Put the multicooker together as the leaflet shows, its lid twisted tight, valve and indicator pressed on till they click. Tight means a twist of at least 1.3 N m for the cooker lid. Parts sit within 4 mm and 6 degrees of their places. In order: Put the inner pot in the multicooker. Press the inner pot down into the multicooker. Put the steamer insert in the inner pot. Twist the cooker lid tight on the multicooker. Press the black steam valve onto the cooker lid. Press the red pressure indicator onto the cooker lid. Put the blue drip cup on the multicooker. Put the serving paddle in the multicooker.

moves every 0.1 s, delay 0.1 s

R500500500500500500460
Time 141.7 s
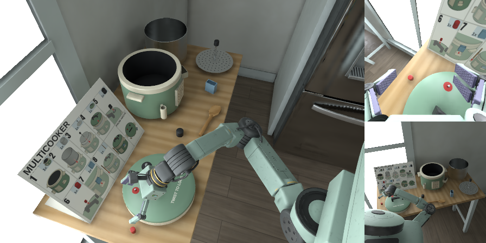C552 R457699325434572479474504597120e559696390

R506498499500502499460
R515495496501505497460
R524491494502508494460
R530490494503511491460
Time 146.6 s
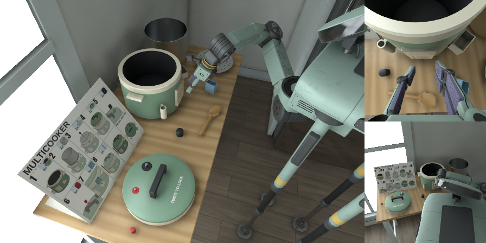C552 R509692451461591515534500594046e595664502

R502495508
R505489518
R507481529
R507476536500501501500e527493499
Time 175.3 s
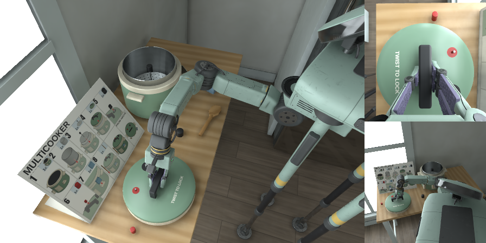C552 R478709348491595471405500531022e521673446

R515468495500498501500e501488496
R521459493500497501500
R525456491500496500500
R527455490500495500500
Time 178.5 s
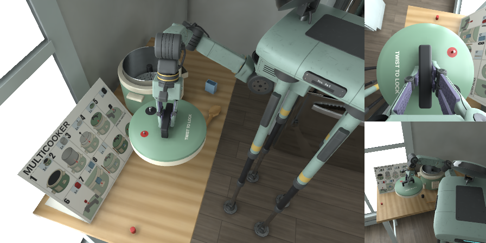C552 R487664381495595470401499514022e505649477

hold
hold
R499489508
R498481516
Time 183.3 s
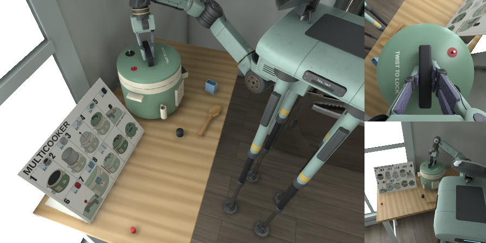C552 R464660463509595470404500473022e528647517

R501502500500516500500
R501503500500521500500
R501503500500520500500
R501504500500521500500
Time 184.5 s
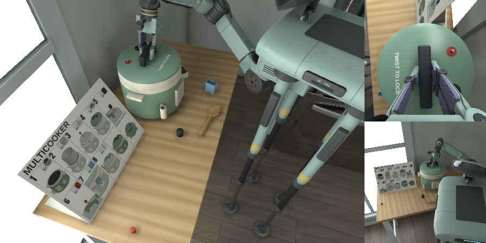C552 R464660463488595472408500538023e537647524

R501502500500504500519
R501499499500501500500
R501498499500501500500
hold
hold
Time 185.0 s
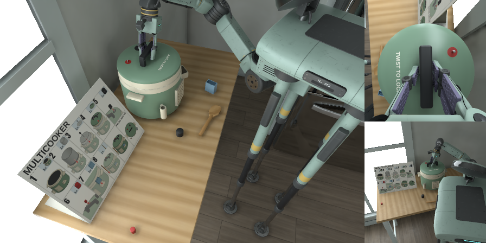C552 R464660463489595471407500537035e537647523

hold
hold
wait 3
R499501501
hold
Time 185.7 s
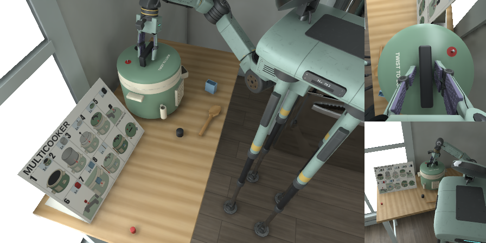C552 R464660463489595472408500538042e537647523

hold
hold
R502489502500500500514
R503477504
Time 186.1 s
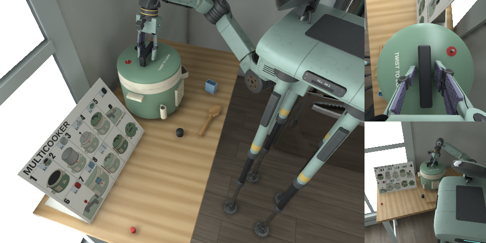C552 R464660463489595472408500538042e537647523

R507464499499502500500
R511459489499504501500
R520464474499507501500
R527477463498509501500e501491494
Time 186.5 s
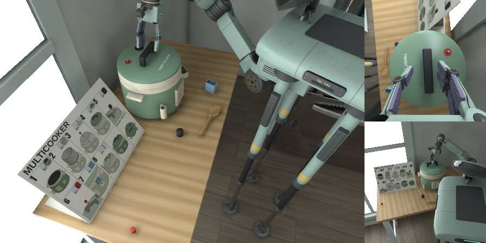C552 R467647462487595471409500541056e538640520

R532493457497510501500e500501501
R532508458497510501500e496510505
R534519460498510501500e500510508
R534528462498509501500e497514509
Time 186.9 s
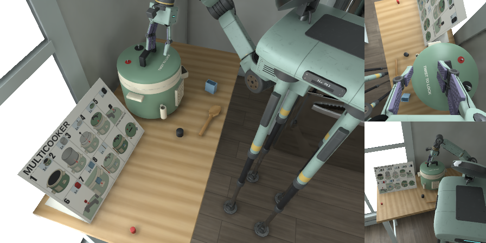C552 R479643446481594471415500553056e538639519

R531534468498508501500e494517509
R529540470497508501500e494518508
R524544474498508501500e489522506
R522548477498508501500e489521505
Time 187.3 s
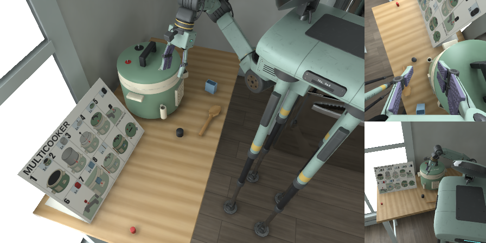C552 R492656431475592471423499564056e537644522

R519551479498507501500e494515505
R517553482498506500500e499509504
R513553484499506500500e498508504
R509554486499506501500e496507500
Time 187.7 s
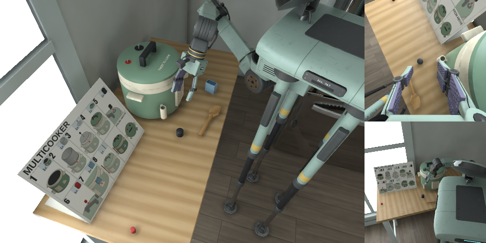C552 R501677423471591472430500572056e534650524

R504553488499505501500
R501550490499504500500
R498540492
R497527495500501500500
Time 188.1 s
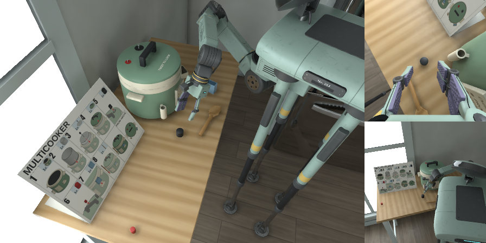C552 R503699417468591473436500577056e532653523

R498512498
R499504499
hold
hold
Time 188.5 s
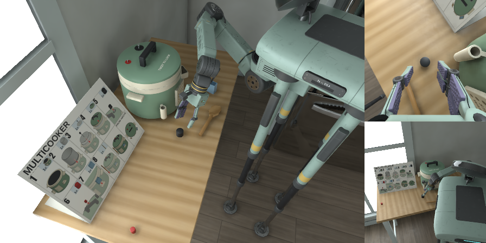C552 R502706416468591474437500577056e530654522

R497509498
R494519495
R492525493
R492524492
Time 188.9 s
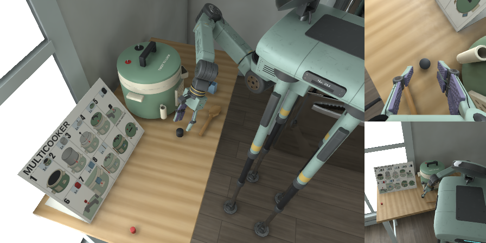C552 R500711414468591474437500577056e528655521

R493521493
R494516495499501501500
R496509498
R499503500500500500500
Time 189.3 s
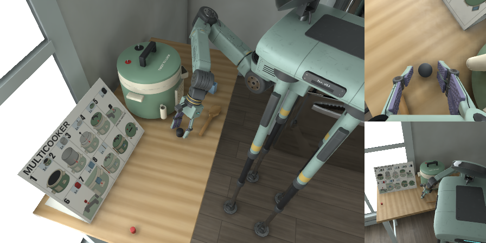C552 R498720412467591473437500578056e524657518

R500500500
hold
R500500500500500500460
R500500500500500500460
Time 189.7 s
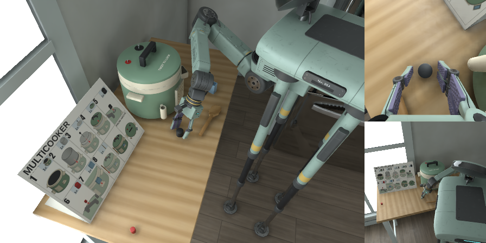C552 R497720412467591473437500577056e524657518

R500500500500500500460
R500500500500500500460
R500500500500500500460
R500500500500500500465
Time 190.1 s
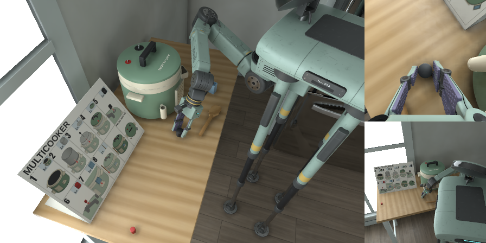C552 R498720412467591473437500577031e524657518

hold
hold
hold
hold
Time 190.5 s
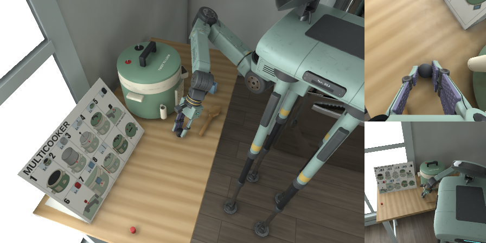C552 R498720412467591473437500577030e524657518

hold
hold
R500488501
R501475501500501500500e503496502
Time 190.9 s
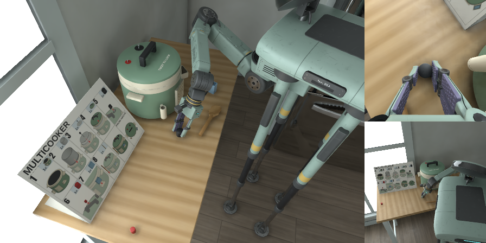C552 R498720412467591473437500577029e524657518

R503461504500504500500e500503502
R503452508500506500500e503499502
R502445512500508500500e510487503
R500445514500509500500e507488501
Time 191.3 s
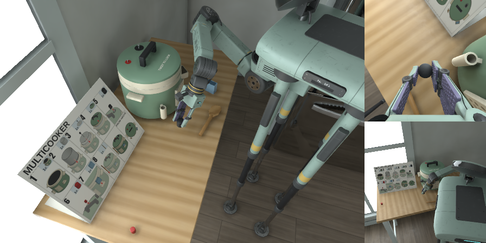C552 R498702414465590475442500581029e525657519

R498446517500510500500e503494499
R494447520500511500500e506490499
R491447522501511500500
R488448523501511500500
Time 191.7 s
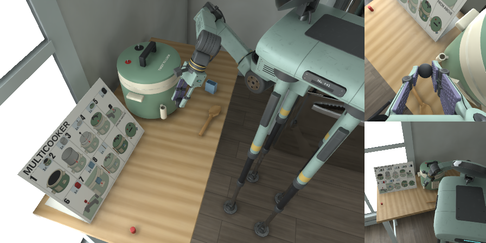C552 R497679422462590480454500589029e528652520

R485451525500511500500
R482453528500511500500
R478455530500512500500e511484498
R476457531501512500500e509485496
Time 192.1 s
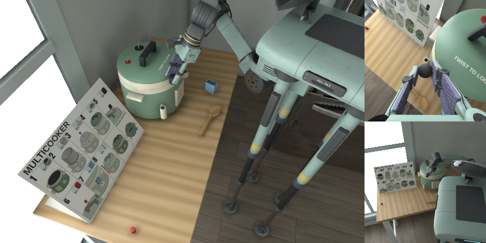C552 R490659433460591486468500595029e535644520

R472461533501512500500e509485495
R470465535500512501500e508486495
R468470536500513501500e506489495
R465475538501513501500
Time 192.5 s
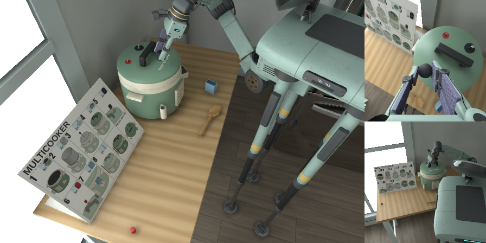C552 R479643447459591493485501599029e538638518

R463483541501513501500
R462492543500514501500
R466506543500514501500
R469518543501513501500
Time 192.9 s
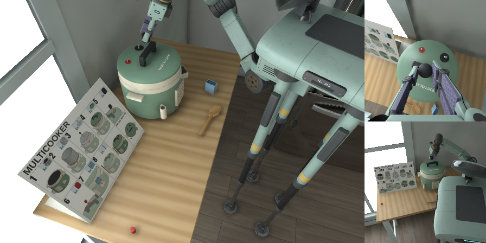C552 R464637464458591501504501600029e539635516

R476529540501510501500e500517515
R483535533500507500500
R490531523500505500500
R496522515
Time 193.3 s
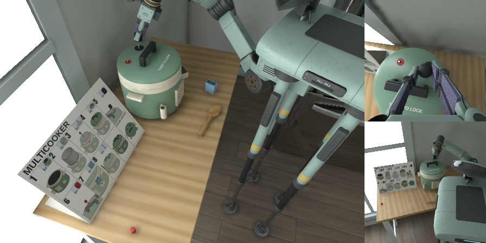C552 R455649479459591507518500598029e540641521

R499511507
R499505503
hold
hold
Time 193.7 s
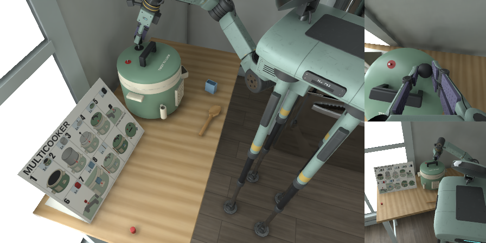C552 R454653482459591508519500598029e541644525

hold
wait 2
R500501498
R500503497499500500500
R500507498
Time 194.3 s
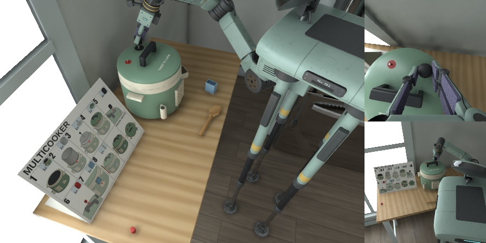C552 R454654481459591508519500598029e541644524

R500510499
R500511500
R500510500
R500508500
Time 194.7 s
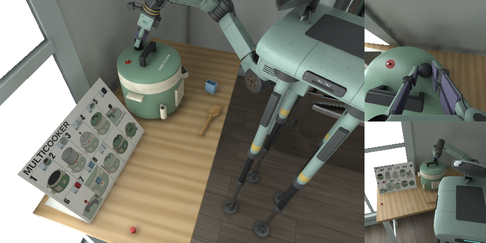C552 R454657481458591507519501598029e541646526

hold
hold
R500506500
R500510501
R499512501500500498500
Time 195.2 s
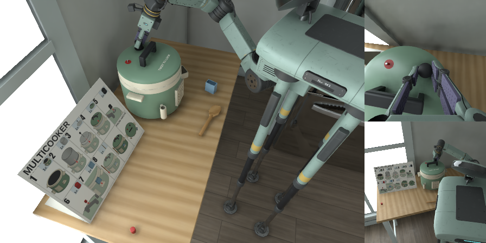C552 R454658481458590507519501598029e541646526

R498514501500500497500
R498512501499500497500
R498513501499500497500
hold
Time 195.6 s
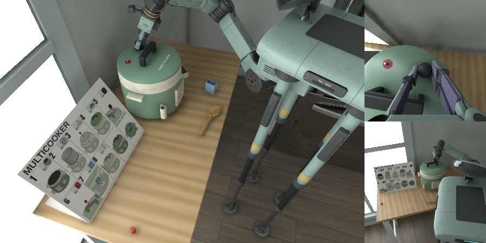C552 R454660481458591507519501598029e541647527

hold
R499508501500500498500
R500503501500500499500
R501500500
R501497500
R501497500500500500500
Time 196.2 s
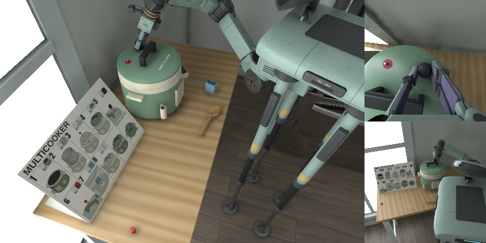C552 R454660481458591507519501598029e541647527

hold
hold
R501497500500500500516
hold
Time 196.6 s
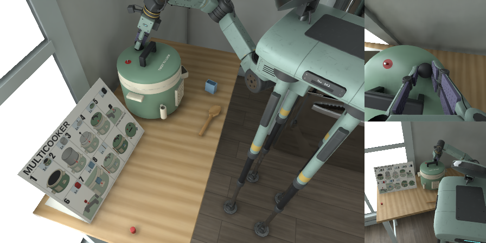C552 R454660481459591507519501598029e541647526

hold
hold
hold
hold
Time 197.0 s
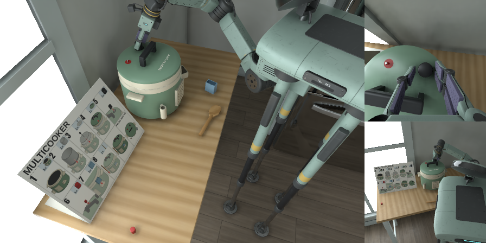C552 R454659481459591507519501598046e541646526

hold
hold
R504491500
R509480497
R512472490
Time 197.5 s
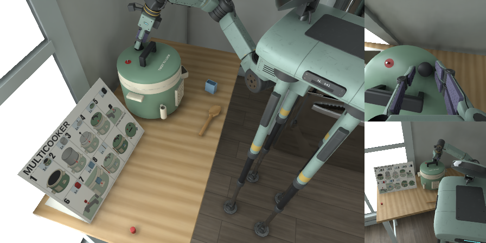C552 R455656481459591507519501598046e542646526

R512471480500498500500e496485487
R509475467500496500500e490485482
R506478455500495500500e486484477
R504482448500494500500
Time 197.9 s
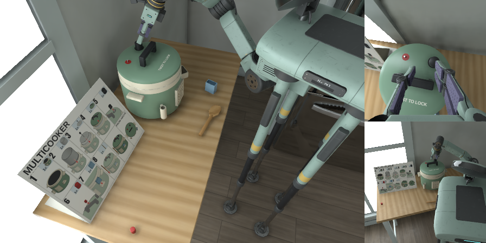C552 R459645471458591506515501599046e541639521

R502486445500493500500
R501490445500494500500e476492469
R501492445500494500500e471498467
R501495445500493500500e472501467
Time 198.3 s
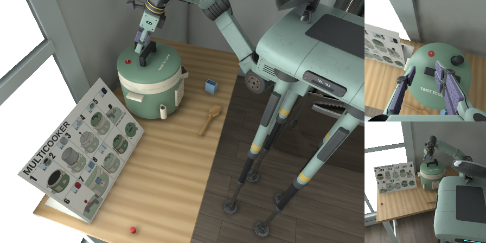C552 R461639448458591502507500600046e533634509

R501497445500493500500e474501465
R502499445500494500500e476502464
R502501443499493500500e478502462
R501504444500493500500e482502462
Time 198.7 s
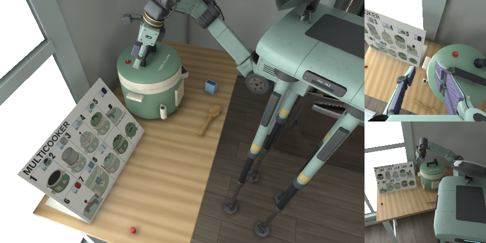C552 R461638425459591499497500600046e521634494

R501506446500494500500e485501463
R502509445500494500500e486502463
R502511445499493500500
R501514446499493501500
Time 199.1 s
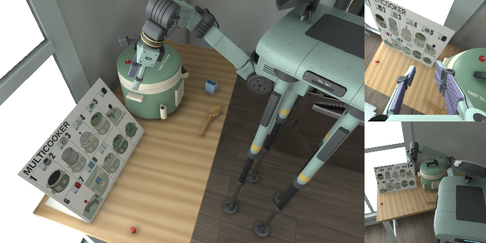C552 R462641401460591495488500599046e515634477

R501515448500493501500
R502518447500493500500
R502520449499494500500
R502523450499494500500
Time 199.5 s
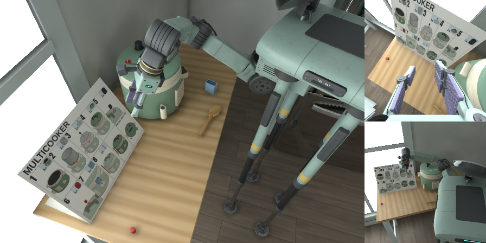C552 R463648379460591491478500598046e511636462

R502525451500494500500
R502527452500494500500
R502529452499494501500
R502532454499494501500
